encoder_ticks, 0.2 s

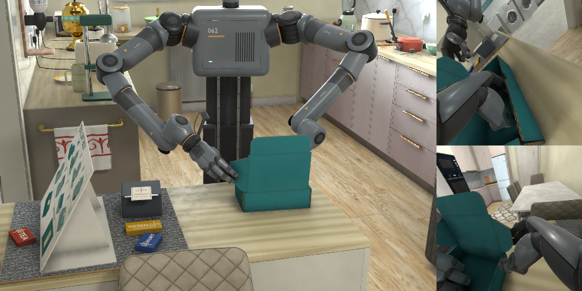R joints 47 56 -83 91 -27 0 156, 564 -24 1008, -9 73 -67, 99 12 0, 43, tips 17 17 124, 26 77 125, 6 77 125, -13 40 67. L joints 65 64 -107 109 83 -11 -28, 467 141 900, 8 1 -100, -18 98 -1, 43, tips 17 -16 123, 26 -75 125, 6 -77 125, -13 -40 67. Torso joints 826. Base. Camera 2188 -118 1686, -94 3 -34, 3 100 0
2588,2686,1103,3086,1736,2050,3821,43,17,17,124,26,77,125,6,77,125,-13,40,67,2791,2776,830,3291,2996,1921,1731,43,17,-16,123,26,-75,125,6,-77,125,-13,-40,67,826,0,0,2048

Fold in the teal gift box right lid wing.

2561,2710,1111,3134,1726,2021,3814,43,17,17,124,27,77,125,6,77,125,-13,40,67,2783,2764,826,3279,2967,1914,1754,49,17,-16,123,27,-87,125,6,-77,125,-13,-40,67,825,0,0,2048
